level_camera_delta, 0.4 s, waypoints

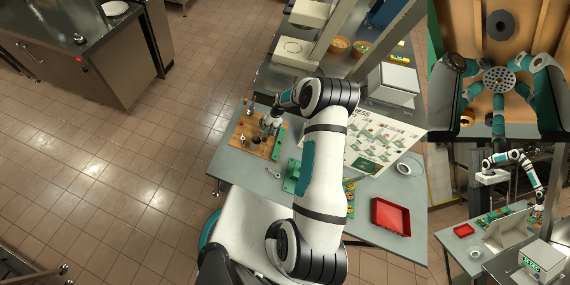R 325 866 555, 0 100 0, -27 0 96, 48, tips 0 -32 147, 31 -10 147, 19 26 147, -19 26 147, -30 -10 147. Base. Camera 890, 0 88 47, 100 0 0

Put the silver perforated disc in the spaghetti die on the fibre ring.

R500500500500500500480t500507498i491503497m494492497r506492497l510503497 B500500500
